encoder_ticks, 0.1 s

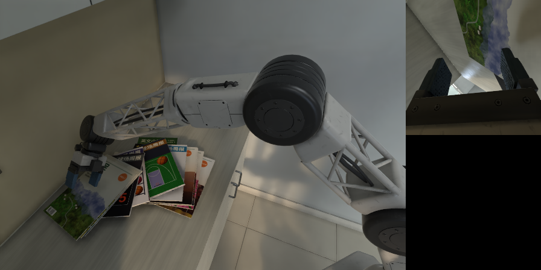R joints -43 34 14 74 50 67 -13, 680 801 106, -48 53 -70, 33 -64 -70, 77. Camera 100 603 781, 66 -28 -69, -39 -92 1
1557,2438,2206,2893,2621,2814,1899,77

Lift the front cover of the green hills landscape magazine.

1555,2456,2213,2881,2660,2806,1876,77
